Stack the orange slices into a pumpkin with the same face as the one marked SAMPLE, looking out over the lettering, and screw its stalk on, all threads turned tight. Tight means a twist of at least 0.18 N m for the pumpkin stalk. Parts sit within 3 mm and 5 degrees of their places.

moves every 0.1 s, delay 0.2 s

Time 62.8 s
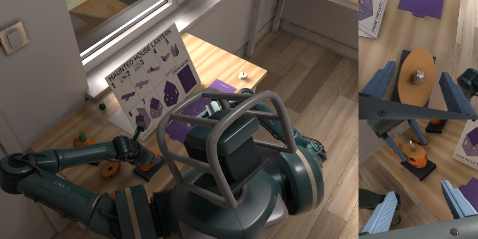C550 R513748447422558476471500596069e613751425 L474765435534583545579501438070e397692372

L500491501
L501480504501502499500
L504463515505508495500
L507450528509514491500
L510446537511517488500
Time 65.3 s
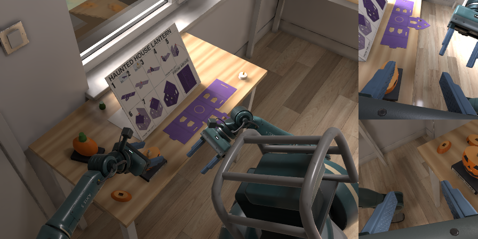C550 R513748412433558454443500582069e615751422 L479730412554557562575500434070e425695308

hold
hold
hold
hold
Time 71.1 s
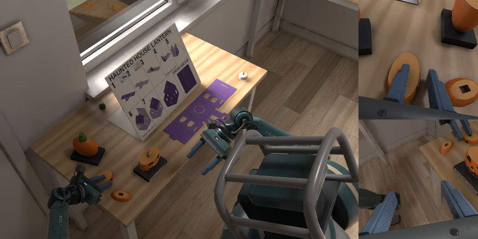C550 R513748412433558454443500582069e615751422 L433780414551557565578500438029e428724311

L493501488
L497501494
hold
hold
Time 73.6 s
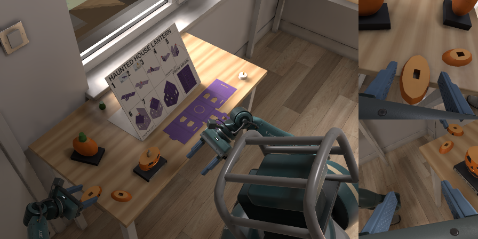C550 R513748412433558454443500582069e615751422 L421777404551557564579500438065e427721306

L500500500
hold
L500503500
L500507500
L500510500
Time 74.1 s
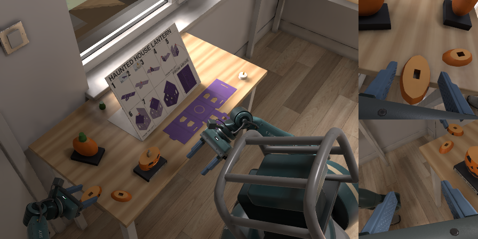C550 R513748412433558454443500582069e615751422 L421777404551558564579500438065e427721306

L500512500500500501500
L500510500
L501507500
hold
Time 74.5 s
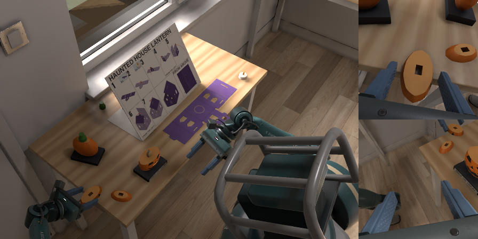C550 R513748412433558454443500582069e615751422 L421782404550558564579500438065e428723307

L500501500
hold
L500500500500500500483
hold
hold
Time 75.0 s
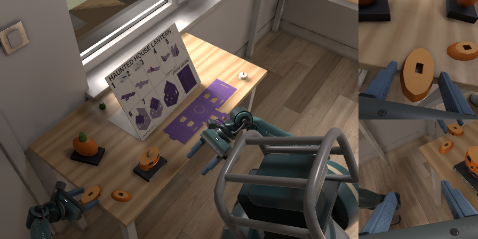C550 R513748412433558454443500582069e615751422 L421783404550558564579500438065e428724308

hold
hold
hold
L500500500500500500495
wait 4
L500494500
L501486501
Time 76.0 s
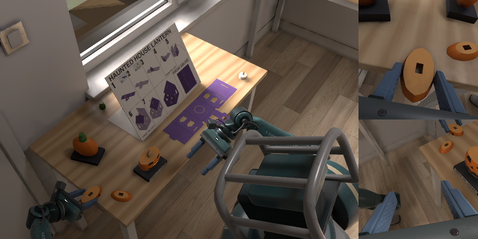C550 R513748412433558454443500582069e615751422 L421783404550558564579500438051e428724307

L508472505
L518461511
L532452519
L543449525
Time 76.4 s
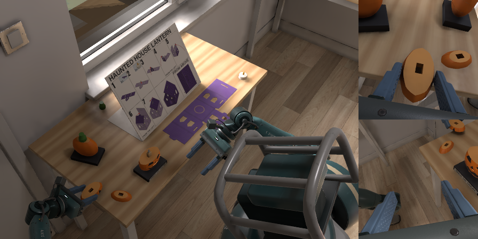C550 R513748412433558454443500582069e615751422 L425772406550558564579500439051e427719305

L550450528e497476507
L552454529e498475515
L552464530
L552476530501500500500
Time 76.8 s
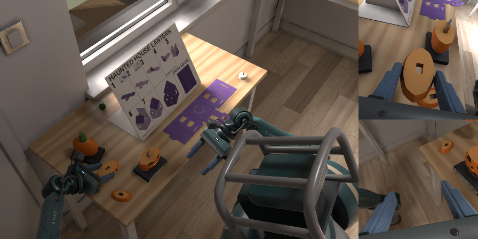C550 R513748412433558454443500582069e615751422 L444752417550558564579500439051e425709308

L550494529
L545507526
L534515519
L521514512
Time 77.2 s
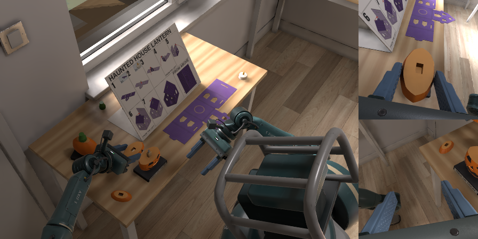C550 R513748412433558454443500582069e615751422 L465747428550557565579501438051e427705319

L509509506
hold
L500500500
hold
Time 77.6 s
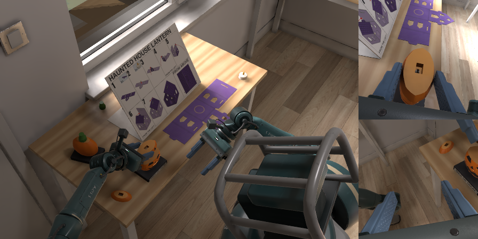C550 R513748412433558454443500582069e614751422 L471751432550557565579501438051e428707324

hold
L501501501
L502503503
L504506504
L504509503
L503512502500499500500
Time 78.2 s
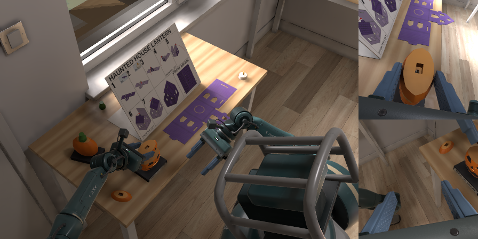C550 R513748412433558454443500582069e615751422 L471752432550557565579501439051e429707325

L501515501
L500516500
L499516500e501505502
L500513500e501503502
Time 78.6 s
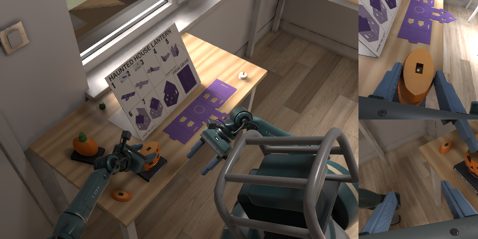C550 R513748412433558454443500582069e615751422 L473758433550557565579501439051e429710326

L500509500
L500505500
L500502500
hold
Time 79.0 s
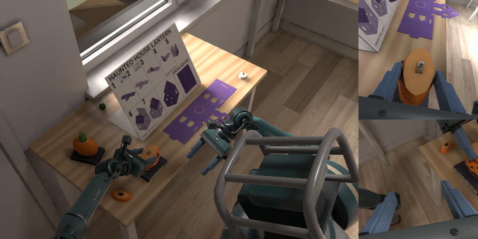C550 R513748412433558454443500582069e614751422 L472762433550557565579501439051e430711326

hold
L500501500500500501516
hold
hold
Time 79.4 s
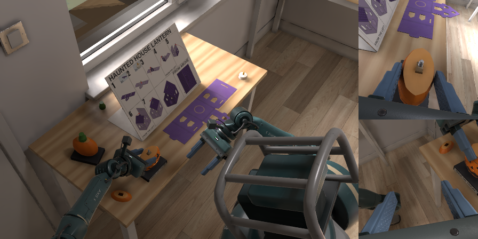C550 R513748412433558454443500582069e615751422 L473762433550557565579501439051e430711326

hold
hold
hold
hold
hold
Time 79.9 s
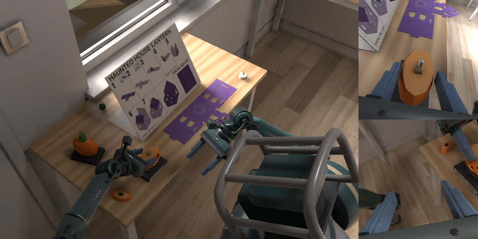C550 R513748412433558454443500582069e614751422 L472763433549557565579501439063e430711326

hold
hold
L498493499499495500490
L496487497498491501500
L495487496498489501500
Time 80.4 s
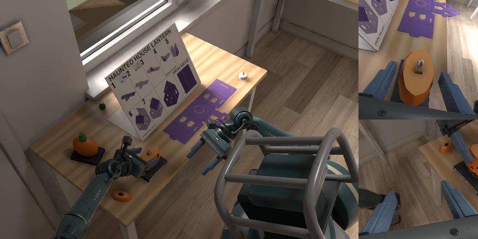C550 R513748412433558454443500582069e614751422 L472763433549558565580501440067e429710326

L495494496498490501500
L495497497498491501500
L496497497498491501500
L496497497499490501500e509459509
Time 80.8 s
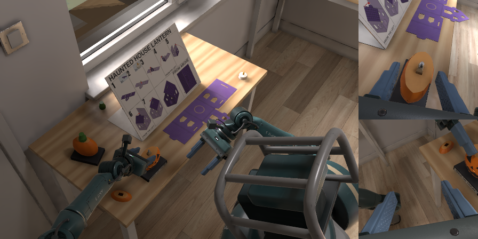C550 R513748412433558454443500582069e614751422 L470758431538560570588501452057e429697326

L496497495498491501500e508469507
L496497495497491500500e501491498
L494500493496485500500e491521486
L490501491496477501500e489535484
